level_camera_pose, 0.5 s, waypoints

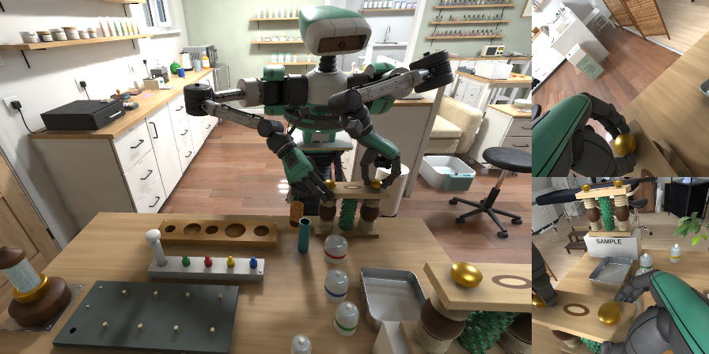R 152 379 572, 70 71 -4, -4 -1 -100, 52, tips 15 13 124, 23 80 125, 7 80 125, -10 43 56, -22 42 51. L 278 357 567, 0 100 -1, -98 0 21, 24, tips 15 -26 124, 23 -65 125, 6 -65 125, -10 -40 66, -21 -39 59. Base. Camera 530, -1 51 86, 100 2 0
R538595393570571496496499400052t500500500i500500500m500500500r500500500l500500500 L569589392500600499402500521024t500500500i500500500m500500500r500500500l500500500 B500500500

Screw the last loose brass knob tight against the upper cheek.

R538595393570571496496499400038t501531493i500485498m500485496l501499501 L569590391500600499439501579007t501481495i499511498m500508497r500500495l501500496
